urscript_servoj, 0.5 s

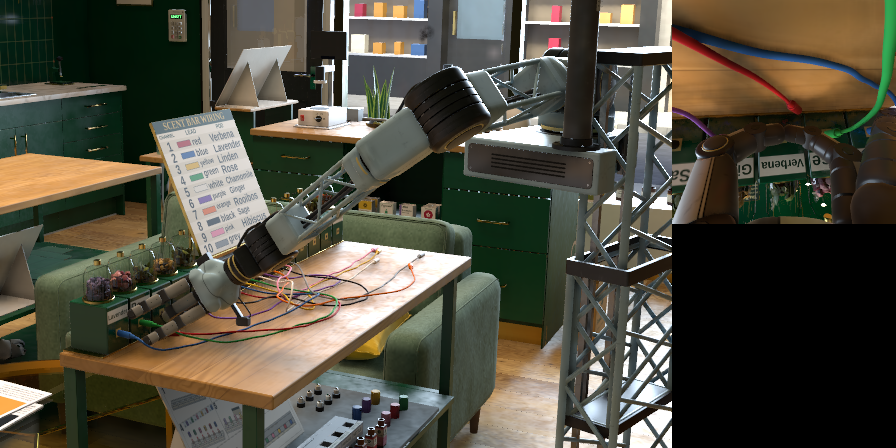R joints -98 89 -51 93 -2 -16 -1, 577 665 913, 71 33 -62, -34 93 11, 0, tips 0 -10 159, 30 121 160, 0 7 162, -30 121 161. Torso joints 753. Base. Camera -1015 1937 1569, 65 -73 -22, -74 -67 2
servoj([-1.7066, 1.5570, -0.8933, 1.6204, -0.0389, -0.2751, -0.0180])
rq_move(255)
set_thumb([0.000, -0.010, 0.159])
set_index([0.030, 0.121, 0.160])
set_middle([0.000, 0.007, 0.162])
set_ring([-0.030, 0.121, 0.161])
set_torso([0.753])
set_base([0.000, 0.000, 0.0000])

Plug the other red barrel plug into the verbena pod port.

servoj([-1.7067, 1.5570, -0.8941, 1.6159, -0.0394, -0.2684, -0.0188])
set_thumb([0.000, 0.007, 0.147])
set_index([0.030, 0.106, 0.171])
set_middle([0.000, -0.021, 0.141])
set_ring([-0.030, 0.107, 0.171])
set_base([0.000, 0.000, 0.0002])
